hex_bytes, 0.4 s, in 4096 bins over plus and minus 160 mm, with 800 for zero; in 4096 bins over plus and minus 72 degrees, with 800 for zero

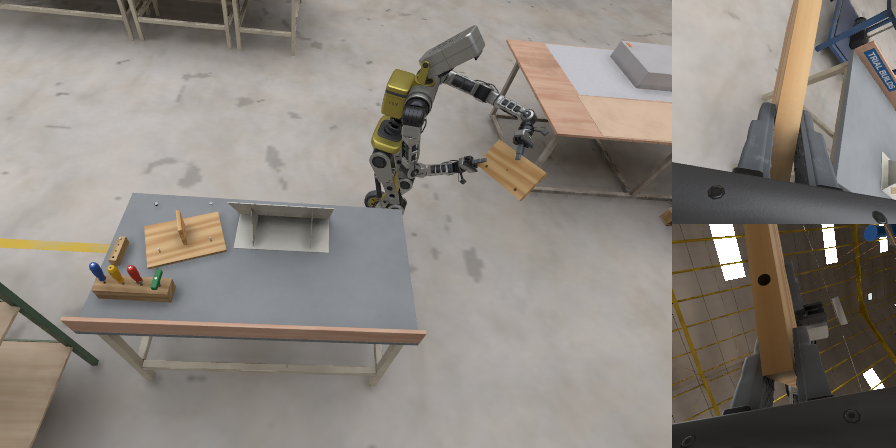R 887 1267 1418, 57 -72 -39, 81 57 15, 16. L 983 1155 1327, -22 53 -82, -81 -57 -15, 16. Base. Camera 1437, 8 79 60, 100 -10 0

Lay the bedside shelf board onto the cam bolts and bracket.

7FB8037F17F181980C901800800800800800800FE6800800800
